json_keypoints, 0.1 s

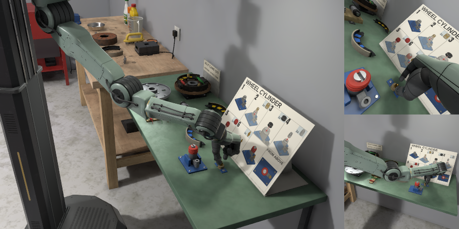R 745 -225 927, 3 4 -100, 65 76 5, 9, tips 20 36 149, 21 76 150, 8 53 90, -13 48 79. Base. Camera 601 -1313 1728, -4 87 -49, 100 6 2
{"arm": {"points": [741.2, -229.4, 1047.1, 735.3, -236.1, 926.6, 754.1, -214.3, 927.9], "thumb": [19.6, 36.3, 148.6], "index": [20.7, 75.8, 150.0], "middle": [7.8, 52.6, 90.0], "ring": [-13.4, 48.4, 79.5]}, "base": [0.0, 0.0, 0.000]}

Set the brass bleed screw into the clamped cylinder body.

{"arm": {"points": [740.3, -228.4, 1034.0, 734.5, -235.0, 913.5, 753.2, -213.4, 914.8], "thumb": [19.7, 36.4, 148.6], "index": [21.0, 75.6, 149.7], "middle": [7.7, 52.7, 90.4], "ring": [-13.4, 48.3, 79.2]}, "base": [0.1, 0.0, 0.000]}
